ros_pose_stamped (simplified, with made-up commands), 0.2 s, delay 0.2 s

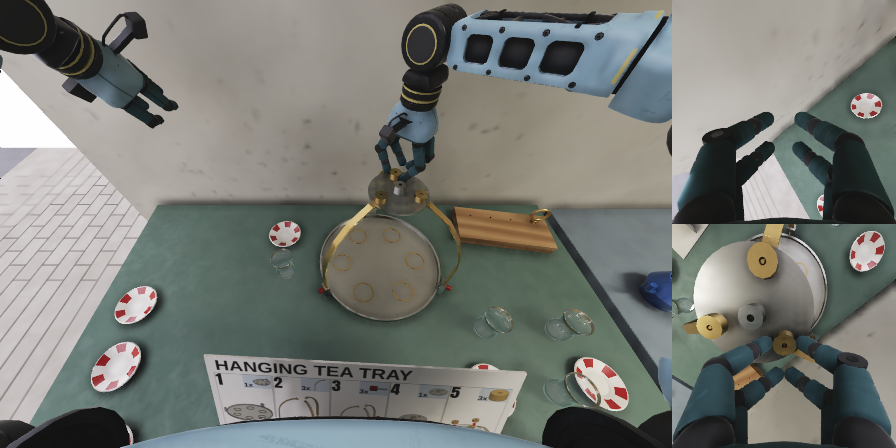R 535 -134 299, 0 0 -100, 68 74 0, 23, tips 19 -19 131, 19 20 131, -19 8 127, -19 -8 127. L 579 327 409, 64 0 -77, -54 -71 -45, 21, tips 19 18 131, 19 -18 131, -19 -18 131, -19 18 131. Base. Head 0 52. Camera 129 1 634, 61 0 -79, 0 -100 0
right_pose: {position: {x: 0.5353, y: -0.1338, z: 0.2995}, orientation: {x: 0.363, y: 0.932, z: -0.001, w: 0.001}}
right_gripper: {position: 0.0231}
right_thumb: {thumb_x: 0.0186, thumb_y: -0.0193, thumb_z: 0.1308}
right_index: {index_x: 0.0186, index_y: 0.0200, index_z: 0.1312}
right_middle: {middle_x: -0.0186, middle_y: 0.0080, middle_z: 0.1273}
right_ring: {ring_x: -0.0186, ring_y: -0.0079, ring_z: 0.1273}
left_pose: {position: {x: 0.5792, y: 0.3269, z: 0.4088}, orientation: {x: -0.869, y: 0.360, z: -0.314, w: 0.131}}
left_gripper: {position: 0.0205}
left_thumb: {thumb_x: 0.0191, thumb_y: 0.0185, thumb_z: 0.1310}
left_index: {index_x: 0.0186, index_y: -0.0182, index_z: 0.1312}
left_middle: {middle_x: -0.0186, middle_y: -0.0183, middle_z: 0.1306}
left_ring: {ring_x: -0.0186, ring_y: 0.0176, ring_z: 0.1308}
base: {forward: 0.0000, left: 0.0000, turn_left: 0.000}
head: {pan: -0.001, tilt: 0.909}

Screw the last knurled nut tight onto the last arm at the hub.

right_pose: {position: {x: 0.5389, y: -0.1144, z: 0.2990}, orientation: {x: -0.167, y: 0.986, z: -0.001, w: 0.000}}
right_gripper: {position: 0.0301}
right_thumb: {thumb_x: 0.0185, thumb_y: -0.0231, thumb_z: 0.1308}
right_index: {index_x: 0.0186, index_y: 0.0241, index_z: 0.1312}
right_middle: {middle_x: -0.0186, middle_y: 0.0210, middle_z: 0.1305}
right_ring: {ring_x: -0.0186, ring_y: -0.0209, ring_z: 0.1305}
left_pose: {position: {x: 0.5794, y: 0.3270, z: 0.4088}, orientation: {x: -0.869, y: 0.360, z: -0.314, w: 0.131}}
left_gripper: {position: 0.0207}
left_thumb: {thumb_x: 0.0191, thumb_y: 0.0186, thumb_z: 0.1311}
left_index: {index_x: 0.0186, index_y: -0.0189, index_z: 0.1313}
left_middle: {middle_x: -0.0186, middle_y: -0.0189, middle_z: 0.1306}
left_ring: {ring_x: -0.0186, ring_y: 0.0176, ring_z: 0.1309}
